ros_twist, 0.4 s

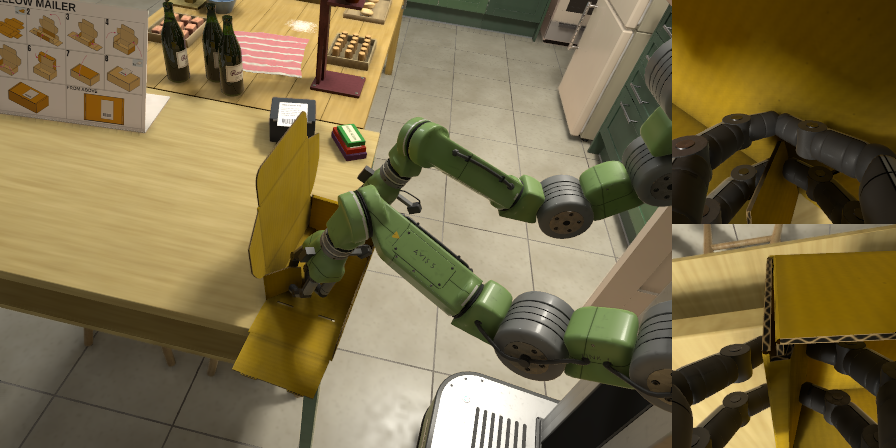R 552 -112 822, 41 5 -91, -2 100 4, 18, tips 18 -13 143, 18 21 144, -18 16 145, -18 -13 144. L 595 76 798, 39 -3 -92, -57 78 -26, 0, tips 18 0 142, 18 -9 144, -18 -8 146, -18 6 146. Base. Camera 401 626 1538, 18 -69 -70, -94 -33 9

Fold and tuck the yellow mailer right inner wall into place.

right_twist: {linear: {x: 0.000, y: -0.002, z: 0.005}, angular: {x: 0.29, y: 0.00, z: 0.01}}
right_gripper: {position: 0.000}
right_thumb: {thumb_x: 0.000, thumb_y: 0.008, thumb_z: -0.004}
right_index: {index_x: 0.000, index_y: -0.011, index_z: -0.007}
right_middle: {middle_x: 0.000, middle_y: -0.015, middle_z: -0.009}
right_ring: {ring_x: 0.000, ring_y: 0.010, ring_z: -0.004}
left_twist: {linear: {x: 0.000, y: 0.000, z: 0.000}, angular: {x: 0.00, y: 0.00, z: 0.00}}
left_gripper: {position: 0.000}
left_thumb: {thumb_x: 0.000, thumb_y: 0.000, thumb_z: 0.000}
left_index: {index_x: 0.000, index_y: 0.000, index_z: 0.000}
left_middle: {middle_x: 0.000, middle_y: 0.000, middle_z: 0.000}
left_ring: {ring_x: 0.000, ring_y: 0.000, ring_z: 0.000}
cmd_vel: {linear: {x: 0.000, y: 0.000}, angular: {z: 0.000}}
